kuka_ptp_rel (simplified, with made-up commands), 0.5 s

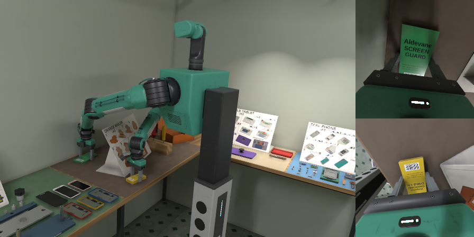R joints 64 -9 -120 92 61 -68 24, 297 152 15, -1 0 -100, 100 1 -1, 54. L joints 71 13 -113 40 98 -58 -44, 735 192 14, 0 0 -100, -95 -31 0, 78. Torso joints 842. Base. Camera -838 1192 801, 61 -74 -26, -76 -65 7

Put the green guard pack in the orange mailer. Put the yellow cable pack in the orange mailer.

R: PTP_REL {A1 9.34, A2 12.97, A3 3.38, A4 16.04, A5 2.78, A6 -2.28, A7 -0.99}
R: GRIP(47.5)
L: PTP_REL {A1 11.65, A2 2.75, A3 0.15, A4 15.68, A5 0.14, A6 -6.96, A7 7.92}
L: GRIP(72.0)
